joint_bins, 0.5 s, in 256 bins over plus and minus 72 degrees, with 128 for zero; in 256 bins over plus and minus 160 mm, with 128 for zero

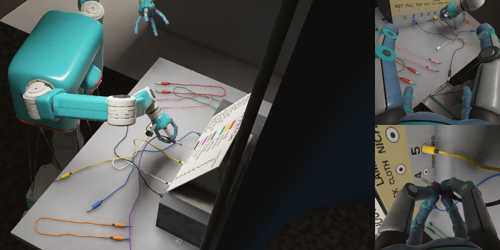R joints 108 34 -109 112 59 -70 -12, 499 -105 122, 62 -13 -77, -38 81 -44, 9, tips 0 -6 119, 16 0 123, 0 17 123, -5 0 118. L joints 80 136 -92 133 -4 50 -118, 292 350 298, 42 -82 -39, -23 -51 83, 126, tips 0 73 123, 73 0 123, 0 -73 123, -73 0 123. Torso joints 465. Base. Camera 590 -1265 1513, -2 67 -74, 98 18 13

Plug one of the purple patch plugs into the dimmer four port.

115 116 125 104 121 136 122 0 128 128 128 128 128 128 128 128 128 128 128 128 128 128 128 128 128 128 128 255 128 128 128 128 128 128 128 128 128 128 128 128 128 128 128 128
